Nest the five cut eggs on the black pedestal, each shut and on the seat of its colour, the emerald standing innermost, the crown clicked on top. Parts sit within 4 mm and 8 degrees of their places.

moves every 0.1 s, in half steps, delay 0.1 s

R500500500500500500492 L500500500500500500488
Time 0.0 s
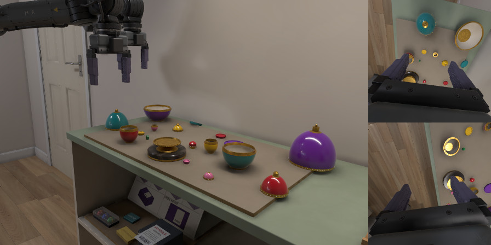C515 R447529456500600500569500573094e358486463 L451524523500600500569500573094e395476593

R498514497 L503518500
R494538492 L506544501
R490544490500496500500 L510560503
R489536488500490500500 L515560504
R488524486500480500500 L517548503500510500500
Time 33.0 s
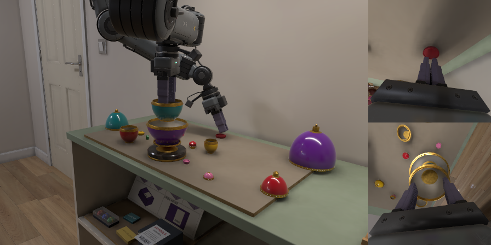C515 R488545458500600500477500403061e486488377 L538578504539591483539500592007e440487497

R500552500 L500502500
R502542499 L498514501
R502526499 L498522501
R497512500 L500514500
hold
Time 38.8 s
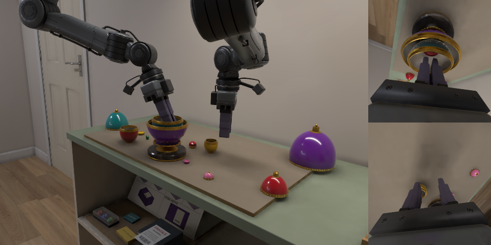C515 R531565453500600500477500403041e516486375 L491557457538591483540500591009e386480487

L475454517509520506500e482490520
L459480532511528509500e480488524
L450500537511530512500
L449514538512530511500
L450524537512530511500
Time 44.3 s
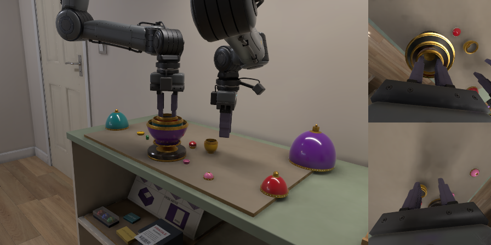C515 R531565453500600500477500403041e516486375 L488555458500600500600500495028e411488493

hold
L500500500500500500492
hold
hold
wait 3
L500496500
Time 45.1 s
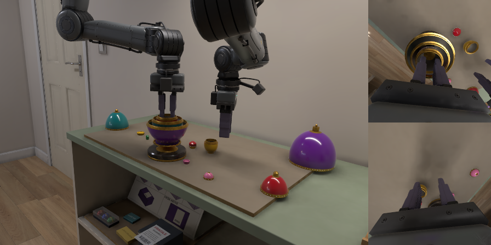C515 R532565453500600500477500403041e516486375 L488555458500600500600500495020e411488493

L498470501497500500500
L494448509492498499480
L478464535487494499500
L463494565484494502500
L455524578483494500500
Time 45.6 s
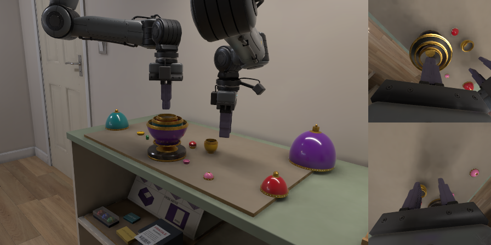C515 R532565453500600500477500403041e516486375 L485548463500600493600499497000e400485475

L454548577483492500500
L458558579483492500500
L460560575483492500500
L457558574483492500500
L455558575483492500500e553514502
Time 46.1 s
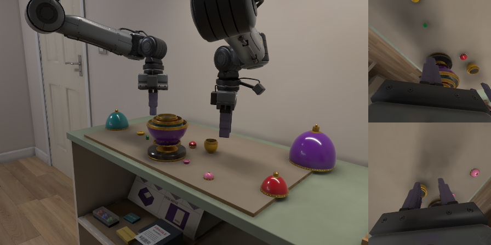C515 R532565453500600500477500403041e516486375 L474560482502597477600499504000e401483465

L457558574483492500500e548518530
L459556570483494500500e534518559
L464546564486494500500
L472536551488494501500
L485520528493496500500
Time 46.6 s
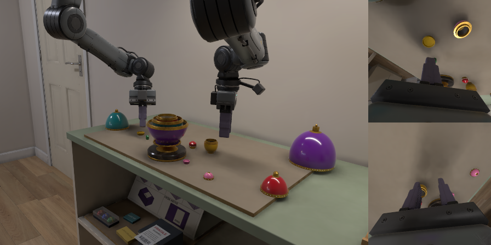C515 R531565453500600500477500403041e516486375 L462575501504592461599500510000e411488475

hold
hold
L500500500
L500502500
L500508500
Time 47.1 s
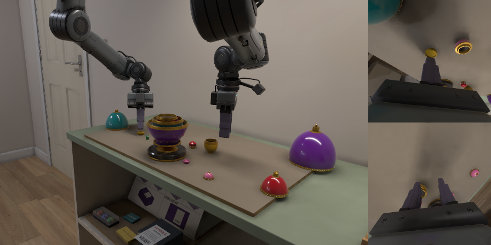C515 R532565453500600500477500403041e516486375 L460577505505591458599500512000e412488480

L499516498
L499516498
L499512498500500500510
L500508500500500500508
hold
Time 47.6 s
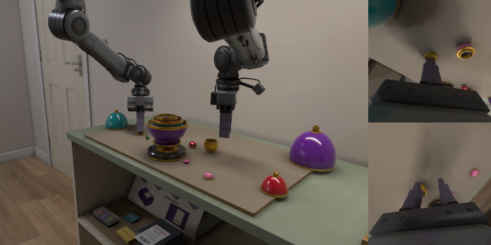C515 R531565453500600500477500403041e516486375 L460581504505590458599500512000e411488481

hold
hold
hold
L500504500
Le485498518
Le470494538
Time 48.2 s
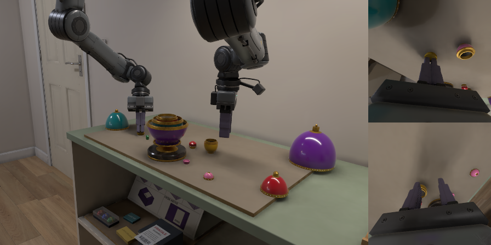C515 R531565453500600500477500403041e516486375 L460581504505590458599500512004e411488481

Le466492549
Le466492553
Le469490553
Le472486554
Le476484556
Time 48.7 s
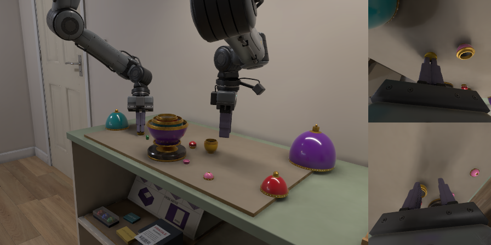C515 R531565453500600500477500403041e516486375 L460581504505590458599500512004e401485497

Le480484555
Le484482558
Le487480558
L500504500e493480556
Le497478556
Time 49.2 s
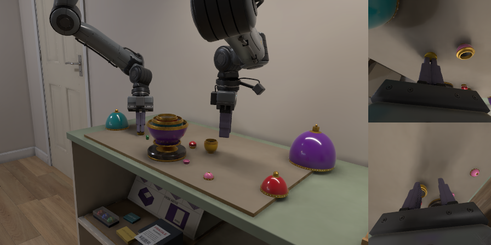C515 R531565453500600500477500403041e516486375 L460581505505590458599500512004e397481509

Le500478556
Le504478554
Le507478551
Le510476549
Le513476547
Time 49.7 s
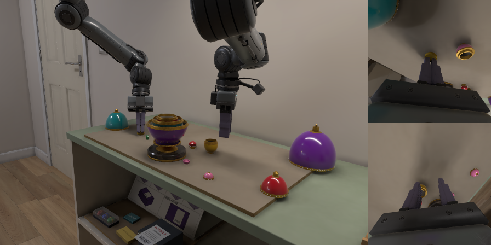C515 R531565453500600500477500403041e516486375 L460581505505590458599500512004e398474527

Le517476545
Le518478543
L500500497e519478541
R500500500 L505480489e508480529
L513456476
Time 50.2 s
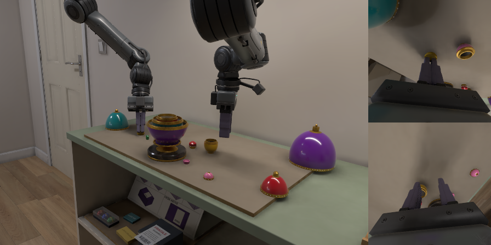C515 R532565453500600500477500403041e516486375 L460580504505591458599500512004e401469536

L523440457
L534436437
L541438427
L545440425
L544442423
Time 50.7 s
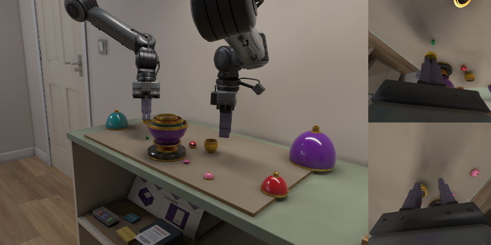C515 R531565453500600500477500403041e516486375 L469564489505591458599500512004e401467538

L542444421e541520488
L542444421e551522489
L545444422
L546450419
L546460419
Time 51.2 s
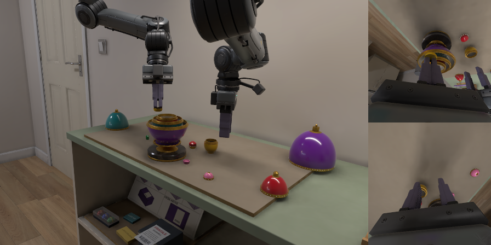C515 R532565453500600500477500403041e516486375 L481548467505591458599500512004e412474534

L536492436
L523522457
L509524479
L503510493
hold
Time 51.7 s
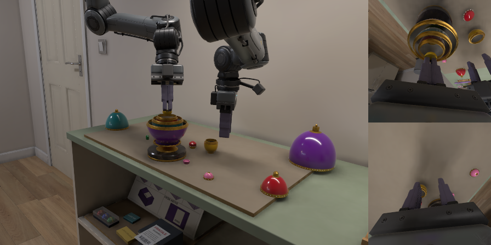C515 R532565453500600500477500403041e516486375 L489548455505591458599500512004e423480525

hold
L500518503
L499536506
L497546502
L498548501
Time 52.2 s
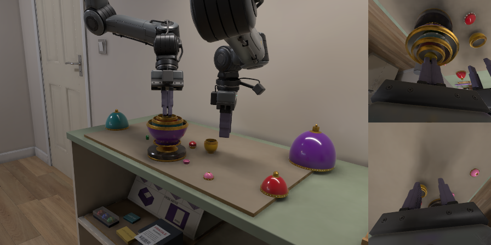C515 R531565453500600500477500403041e516486375 L488553455505591458599500512004e422480524

L500538500
L501524502
L500512500
hold
hold
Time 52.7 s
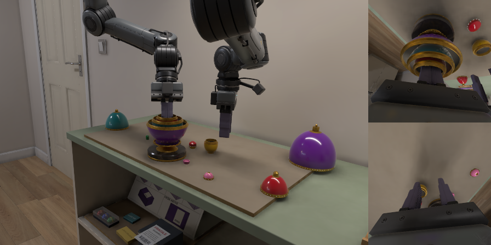C515 R531565453500600500477500403041e516486375 L488561455505591458599500512004e422481523

L500498500500500500495
hold
L501500502
hold
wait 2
L500496500
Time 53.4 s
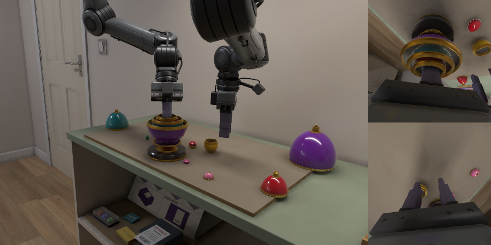C515 R532565453500600500477500403041e516486375 L488561456505591458599500512000e422481523

L500470500
R498502504 L500444503502500499525
R483510524 L497426517507500500500
R468518545 L491426536511500502500e516478537
R460520555 L484464568514500502500e511468554
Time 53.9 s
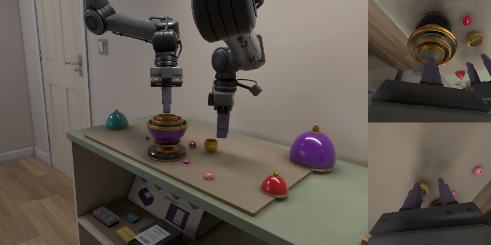C515 R529566456500600500477500403041e517486377 L488548458505592461599499512002e422479526

R464520552 L477510592517502503500e488466552
R476514529 L474538599517502503500
R491504509 L476548595517500503500
L478552594518500502500
L476552595518500502500e465486513
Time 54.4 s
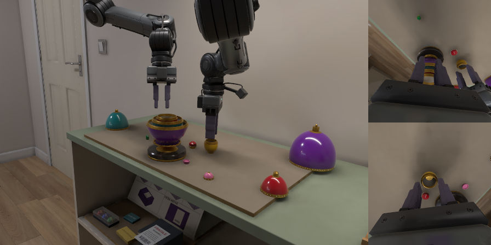C515 R523570465500600500477500403041e518487385 L481553482503597476599500512025e418471537

L475552593518500502500
R502500499 L476552590518500502500
L478550594518500502500
L478548594517500500500
L480542580516500501500
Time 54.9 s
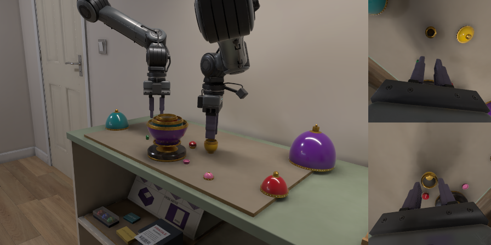C515 R523570465500600500477500403041e518487384 L474569511501600494599500511025e410466542

L484534560513500501500
L493518535
L496506512
hold
hold
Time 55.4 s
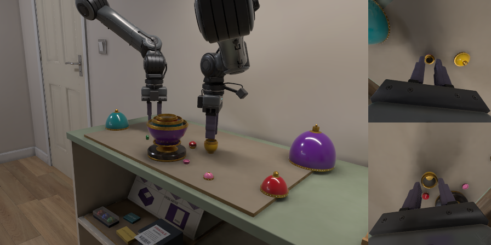C515 R523570465500600500477500403041e518487384 L472574520500600500599500511025e409465543

hold
hold
R500512500
R498524501
R501524502
R500518500
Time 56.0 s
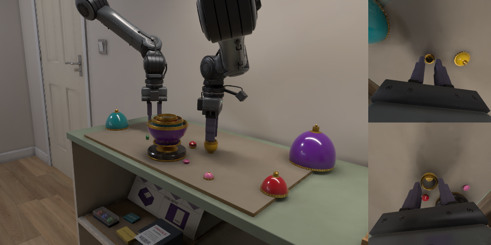C515 R523573465500600500477500403041e520486385 L472574520500600500599500511025e409465543

R499510498
R500504500
hold
R500502500500500500494
hold
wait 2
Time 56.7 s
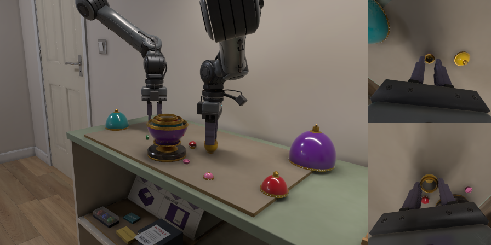C515 R522575465500600500477500403037e520486386 L472574520500600500599500511025e409465543

R500496500
R498472501
R494444502
R484420499
R472408495
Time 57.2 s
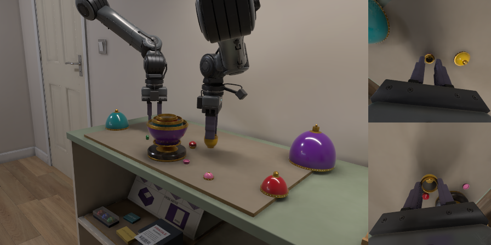C515 R522568465500600500477500403037e517487384 L472574520500600500599500511025e409465543

R458408493
R445414487
R430426483e374492495
R419440481e410486476
R410452480
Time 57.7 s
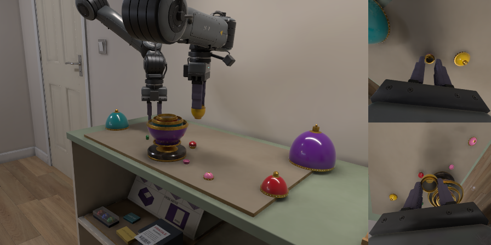C515 R509545462500600500477500403037e485488385 L471574520500600500599500511025e409465543

R408468484
R429502486
R457530491
R480526497
hold
